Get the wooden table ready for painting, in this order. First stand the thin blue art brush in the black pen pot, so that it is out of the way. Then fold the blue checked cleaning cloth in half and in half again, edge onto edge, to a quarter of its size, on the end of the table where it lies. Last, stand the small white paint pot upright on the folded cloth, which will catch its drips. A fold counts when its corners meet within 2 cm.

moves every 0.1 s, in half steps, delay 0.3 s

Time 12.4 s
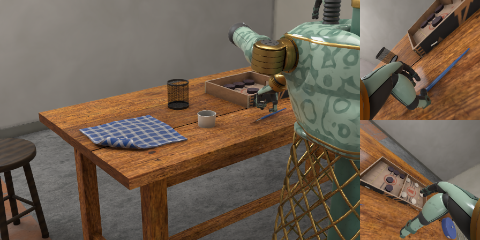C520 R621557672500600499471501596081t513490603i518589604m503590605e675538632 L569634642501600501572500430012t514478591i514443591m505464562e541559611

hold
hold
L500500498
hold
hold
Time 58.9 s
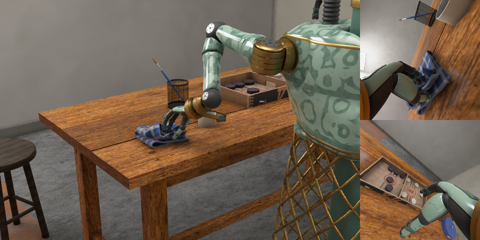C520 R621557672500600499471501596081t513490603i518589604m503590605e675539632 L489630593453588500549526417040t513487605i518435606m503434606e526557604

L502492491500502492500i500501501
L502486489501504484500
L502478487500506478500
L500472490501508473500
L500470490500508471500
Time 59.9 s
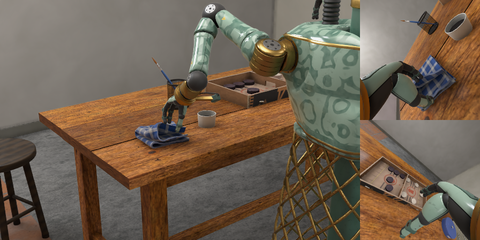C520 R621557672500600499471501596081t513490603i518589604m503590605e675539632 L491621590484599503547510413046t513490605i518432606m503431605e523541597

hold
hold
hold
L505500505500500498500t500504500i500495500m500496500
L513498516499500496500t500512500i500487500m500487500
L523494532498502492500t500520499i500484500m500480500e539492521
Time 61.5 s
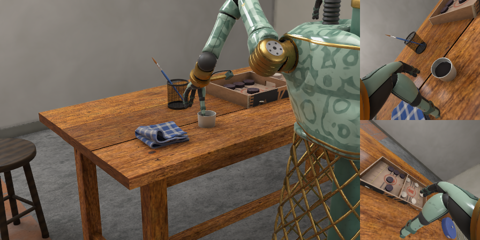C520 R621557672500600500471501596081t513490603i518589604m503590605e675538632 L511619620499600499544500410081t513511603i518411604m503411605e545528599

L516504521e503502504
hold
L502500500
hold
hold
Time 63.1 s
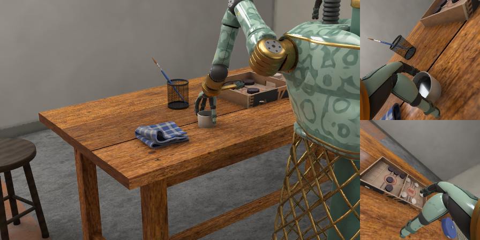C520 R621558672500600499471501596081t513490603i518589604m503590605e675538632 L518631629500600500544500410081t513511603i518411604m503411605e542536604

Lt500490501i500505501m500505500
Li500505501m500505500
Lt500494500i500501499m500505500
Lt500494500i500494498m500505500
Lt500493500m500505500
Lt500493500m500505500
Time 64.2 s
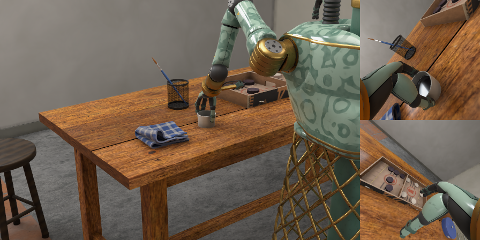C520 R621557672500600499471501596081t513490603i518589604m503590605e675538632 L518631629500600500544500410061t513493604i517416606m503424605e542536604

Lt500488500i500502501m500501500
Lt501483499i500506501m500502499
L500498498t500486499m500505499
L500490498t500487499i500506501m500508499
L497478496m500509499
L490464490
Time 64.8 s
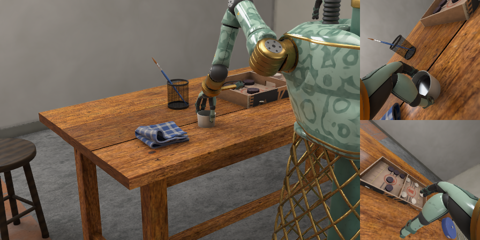C520 R621557672500600499471501596081t513490603i518589604m503590605e675538632 L518631629500600500544500410056t513490604i517418606m503424605e542536604

L480452482
L463446467
L446450452
L431468440
L424488435
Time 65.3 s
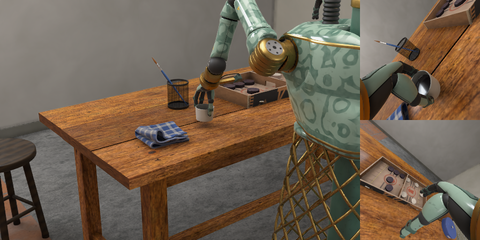C520 R621558672500600499471501596081t513490603i518589604m503590605e675538632 L515622626500600500544500410055t513490605i517420606m503425605e538526595

L422498434
L424500435
L433504442
L448510453e459520449
L465512468e475518474
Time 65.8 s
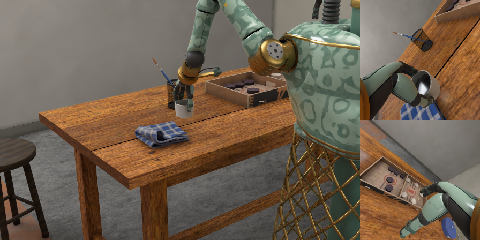C520 R621557672500600499471501596081t513490603i518589604m503590605e675538632 L496616610500600500544500410055t513490605i517420607m503425605e519523574

L480512482
hold
hold
hold
L502498498
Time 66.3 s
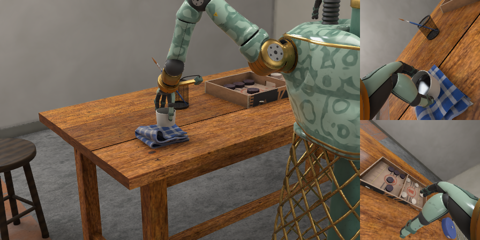C520 R621557672500600500471501596081t513490603i518589604m503590605e675538632 L485619601500600500544500410055t513490605i517420607m503425605e512527565

hold
L502500498
L502502500
L502510500
L502518498
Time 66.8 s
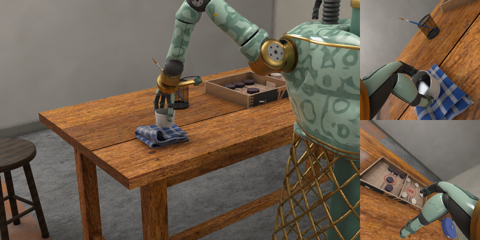C520 R621557672500600500471501596081t513490603i518589604m503590605e675538632 L485619601500600500544500410055t513490605i517420607m503425605e512527565

L502524498
L502526500
L500522500
L502516498
L502508498
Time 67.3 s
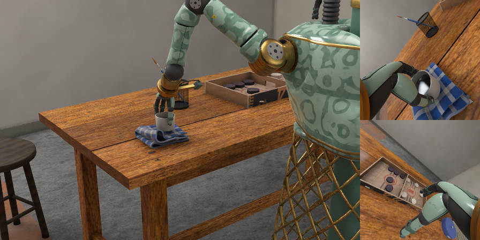C520 R621557672500600500471501596081t513490603i518589604m503590605e675538632 L485623601500600500544500410055t513490605i517420607m503425605e510530569

hold
hold
Lt500490499i500502500m501506500
Lt500497500i500501500m500502500
Lt500501500i500499500m500499500
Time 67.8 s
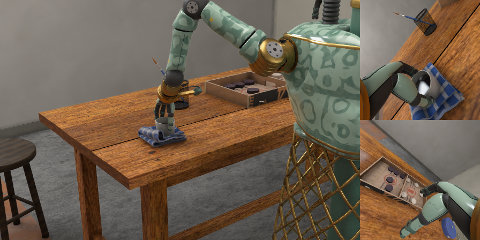C520 R621557672500600500471500596081t513490603i518589604m503590605e675538632 L485626601500600500544500410055t513490605i517420607m503425605e509532570

Lt500502500i500498500m500498500
Lt500503500i500497500m500497500
Lt500504500i500497500m500496500
Lt500517499i500496499m500489500
Lt500517498i500495498m500489500
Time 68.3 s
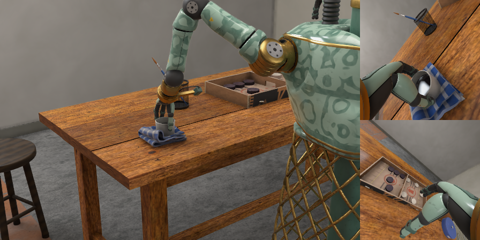C520 R621557672500600499471501596081t513490603i518589604m503590605e675538632 L485626601500600500544500410061t513493605i517417606m503422605e509532570

Lt500513498i500495498
Lt500505499i500498499
hold
Li500497499
hold
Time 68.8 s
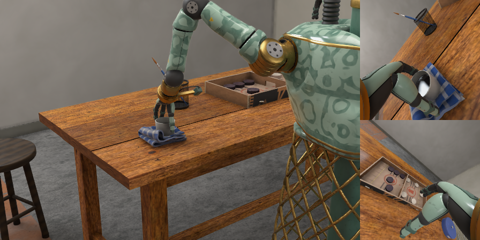C520 R621557672500600500471501596081t513490603i518589604m503590605e675538632 L485626601500600500544500410081t513511603i517413605m503410605e509532570

Li501496498
L502498500i500499499
hold
L502496498
L502484498
L504468497
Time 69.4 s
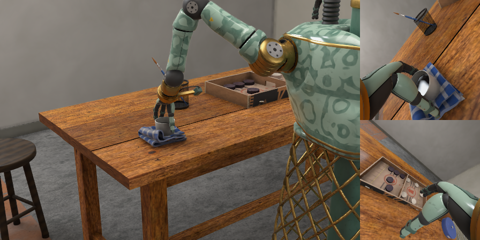C520 R621557672500600500471501596081t513490603i518589604m503590605e675538632 L485626601500600500544500410081t513511603i518413605m503410605e509532570

L509442494
L518420488e542444453
L532418477e561438468
L543428469e574442492
L538448474e565460510
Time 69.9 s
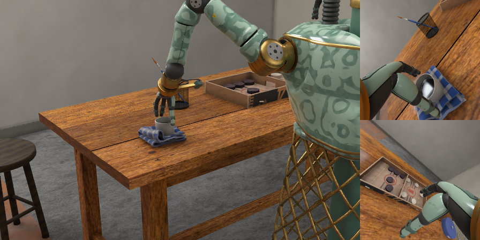C520 R621557672500600499471501596081t513490603i518589604m503590605e675538632 L486616600500600500544500410081t513511603i517414605m503410605e515523563

L526468485e546478517
L513486493e523490514
hold
hold
hold
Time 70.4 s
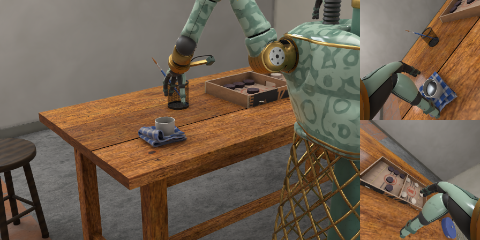C520 R621557672500600499471501596081t513490603i518589604m503590605e675538632 L494601595499600500544500410081t513511603i517414605m503410605e530513563

hold
hold
hold
hold
hold
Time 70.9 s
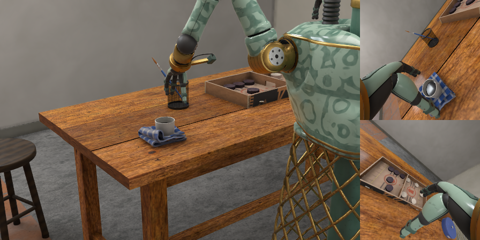C520 R621557672500600500471501596081t513490603i518589604m503590605e675538632 L494601595500600500544500410081t513511603i517414605m503410605e530513563

hold
hold
hold
hold
hold
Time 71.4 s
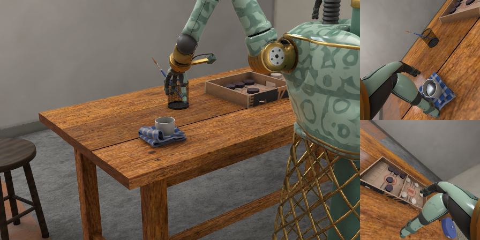C520 R621557672500600499471501596081t513490603i518589604m503590605e675538632 L494601595500600500544500410081t513511603i517414605m503410605e530513563

done
